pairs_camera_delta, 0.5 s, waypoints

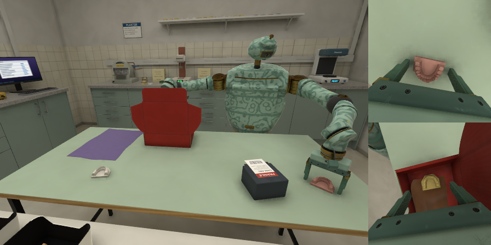R -26 -11 1052, 28 91 29, -15 34 -93, 97. L 533 234 686, 2 93 36, -65 -26 71, 98. Base. Camera 487, -2 -94 -35

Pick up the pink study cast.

L: position x=+0 y=+4 z=+1 rotation rx=-0.2 ry=-0.1 rz=+0.2 | base forward=+0 left=+0 turn_left=+0.0
